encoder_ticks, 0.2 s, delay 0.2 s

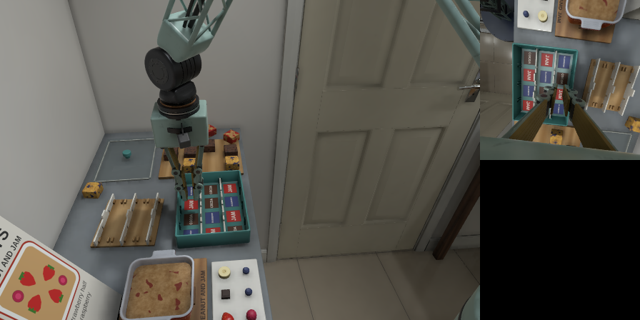R joints 40 41 106 -1 33 -128, 604 -482 94, -1 0 -100, 100 -1 -1, 16. Torso joints 171. Camera 534 184 677, -7 -80 -59, -100 9 0
2501,2512,3256,2038,2429,588,16,171

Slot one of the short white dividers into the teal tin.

2450,2556,3159,2046,2476,656,16,171
